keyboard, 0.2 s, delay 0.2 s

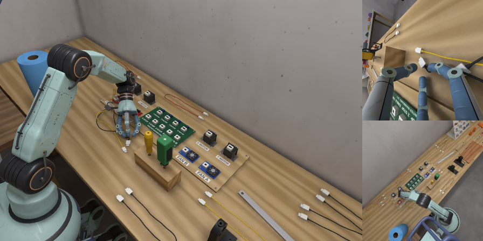R -200 790 741, 13 61 -79, -9 80 60, 27, tips 0 -21 147, 19 11 147, -18 11 146. Base. Camera 1679, 3 69 73, 100 -4 0

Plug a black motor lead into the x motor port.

> r5 e1 thumb 0 -1 0
